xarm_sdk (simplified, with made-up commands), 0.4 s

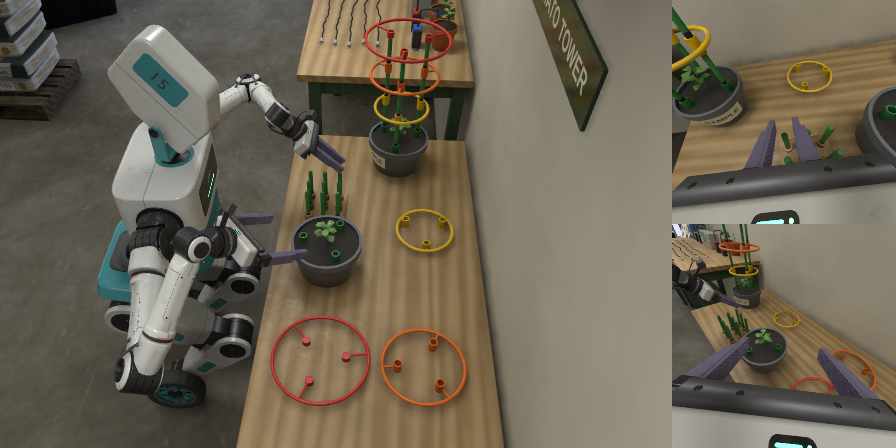R 368 -228 344, 65 56 -52, 63 -78 -5, 128. L 499 235 170, 72 -6 -69, -8 -100 0, 30. Base. Camera 507 -1111 1333, -1 68 -73, 100 1 -1
right.set_servo_cartesian([368.0, -227.6, 343.6, -175.0, -58.5, 34.8])
right.set_gripper_position(850)
left.set_servo_cartesian([498.6, 235.1, 170.0, 179.9, -46.3, -4.7])
left.set_gripper_position(199)
base.move(0.0, 0.0, 0.0)

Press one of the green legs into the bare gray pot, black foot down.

left.set_servo_cartesian([502.6, 236.2, 148.1, 179.8, -46.3, -4.6])
base.move(-0.1, 0.0, 0.0)
